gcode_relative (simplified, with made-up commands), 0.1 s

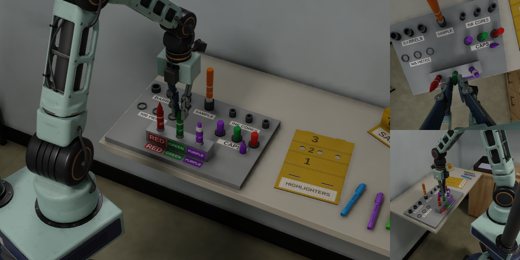R 441 72 149, 1 0 -100, 32 -95 0, 14. Base. Camera -453 -878 1270, 52 52 -67, 71 -70 0

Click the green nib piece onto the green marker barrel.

G91 G1 X0.2 Y-0.1 Z-2.8 A0.0 B0.0 C0.0 S6.4
